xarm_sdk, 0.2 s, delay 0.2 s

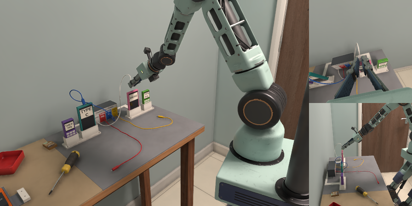R 625 -244 178, 77 -21 -60, -26 -96 0, 11. Camera -30 671 574, 47 -78 -41, -87 -49 -4
arm.set_servo_cartesian([625.2, -243.7, 177.7, -179.6, -52.9, -15.6])
arm.set_gripper_position(65)

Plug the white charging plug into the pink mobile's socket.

arm.set_servo_cartesian([624.3, -243.3, 175.6, -179.5, -52.7, -15.8])
arm.set_gripper_position(0)
